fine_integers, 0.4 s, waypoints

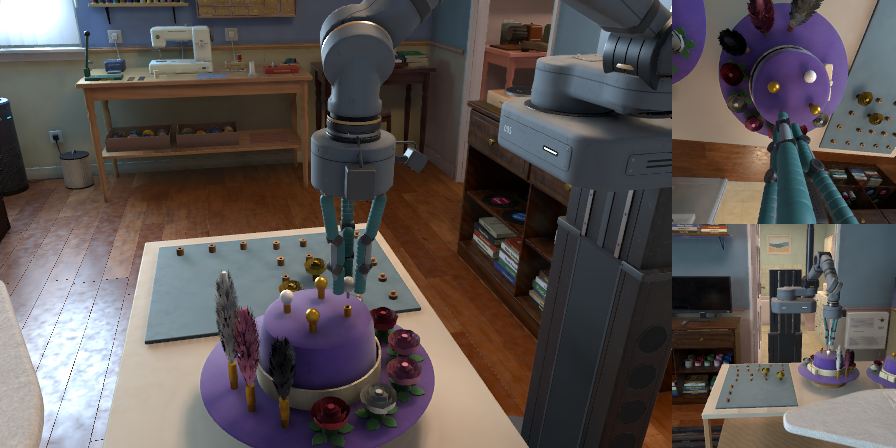R 495 204 966, 1 -2 -100, 81 -59 2, 17. Camera 652 831 1336, -20 -89 -41, -98 22 0
49509,20400,96561,27773,14118,49,1667

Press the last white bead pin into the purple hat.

49574,20459,94731,27718,14090,-45,711
